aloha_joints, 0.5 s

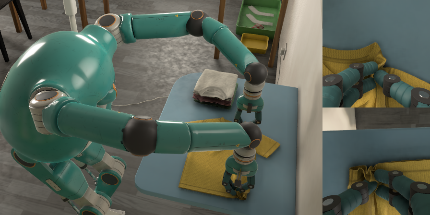R joints 129 51 -111 68 118 -72 -144, 632 -180 19, 0 0 -100, -100 0 0, 0, tips 0 -7 146, 12 6 147, -12 6 147. L joints 122 43 -94 64 -75 80 45, 633 104 19, 1 0 -100, 100 -1 1, 0, tips 0 6 145, 12 -6 147, -12 -6 147. Torso joints 369. Base. Camera 596 -920 976, -20 72 -66, 97 26 0
[2.134, 0.748, -1.637, 1.122, -1.302, 1.389, 0.790, 0.00, 0.000, 0.006, 0.145, 0.012, -0.006, 0.147, -0.012, -0.006, 0.147, 2.258, 0.882, -1.945, 1.193, 2.055, -1.249, -2.506, 0.00, 0.000, -0.007, 0.146, 0.012, 0.006, 0.147, -0.012, 0.006, 0.147, 0.369, 0.000, 0.000, 0.000]

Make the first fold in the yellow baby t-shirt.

[2.142, 0.755, -1.634, 1.128, -1.299, 1.399, 0.791, 0.00, 0.000, -0.017, 0.131, 0.012, 0.014, 0.137, -0.012, 0.013, 0.137, 2.354, 0.851, -2.124, 1.194, 2.202, -1.184, -2.561, 0.00, 0.000, 0.018, 0.131, 0.012, -0.014, 0.136, -0.012, -0.014, 0.136, 0.370, 0.000, 0.000, 0.000]
